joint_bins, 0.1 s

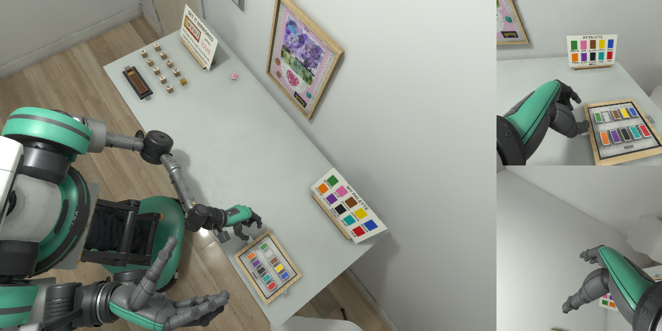R joints 60 -10 -6 127 -1 -89 101, 516 -100 558, 67 72 17, 74 -65 -13, 96, tips 15 -12 123, 21 106 124, 4 106 125, -13 107 122, -28 104 102. L joints 51 15 -51 95 2 -87 110, 616 22 102, 45 -40 -80, -66 -75 0, 25, tips 15 -19 124, 15 -75 126, 6 -44 74, -10 -40 66, -22 -39 59. Torso joints 269. Base. Camera 585 -81 1004, 0 35 -94, 100 8 3

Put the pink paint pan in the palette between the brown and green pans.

128 128 128 128 128 128 128 255 128 128 128 128 128 128 128 128 128 128 128 128 128 128 128 122 139 134 136 132 127 125 67 128 128 128 128 128 128 128 128 128 128 128 128 128 128 128 128 128 128 128
